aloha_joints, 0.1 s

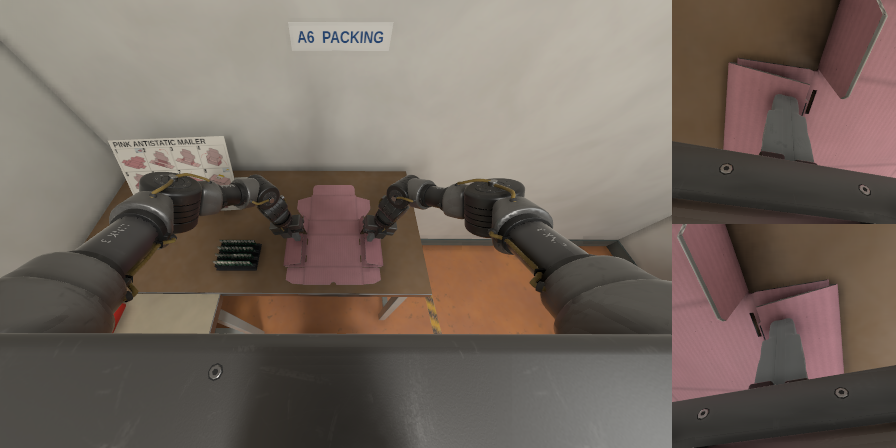R joints 62 13 -105 53 -48 1 -50, 550 -131 830, 0 23 -97, 0 -97 -23, 0. L joints 64 15 -112 56 -44 4 -47, 552 152 831, 0 -24 -97, 0 -97 24, 0. Torso joints 938. Base. Head 0 58. Camera 119 0 1619, 53 0 -85, 0 -100 0
[1.122, 0.263, -1.947, 0.969, -0.763, 0.075, -0.817, 0.00, 1.083, 0.229, -1.839, 0.928, -0.836, 0.018, -0.866, 0.00, 0.938, 0.000, 0.000, 0.000, 0.002, 1.010]

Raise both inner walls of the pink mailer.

[1.166, 0.307, -1.941, 1.065, -0.813, 0.029, -0.783, 0.00, 1.119, 0.276, -1.829, 1.025, -0.881, -0.025, -0.829, 0.00, 0.938, 0.000, 0.000, 0.000, 0.002, 1.010]
